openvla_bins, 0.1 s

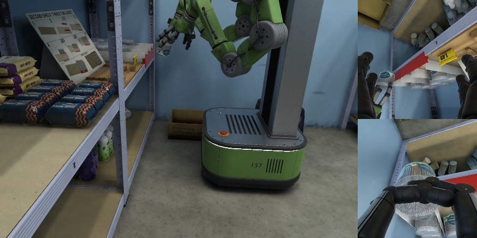R -58 -448 1726, -37 79 48, -33 38 -87, 0, tips 18 27 95, 18 -4 118, -18 49 147, -18 -50 147. L -26 -357 1375, -45 53 72, -82 7 -57, 126, tips 18 74 147, 18 -74 147, -18 -74 147, -18 74 147. Base. Camera 817, 3 -92 -39

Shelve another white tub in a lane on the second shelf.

117 114 114 139 109 122 0 128 128 128 128 128 128 128 128 128 128 128 128 128 128 128 128 128 128 255 128 128 128 128 128 128 128 128 128 128 128 128 128 128 128
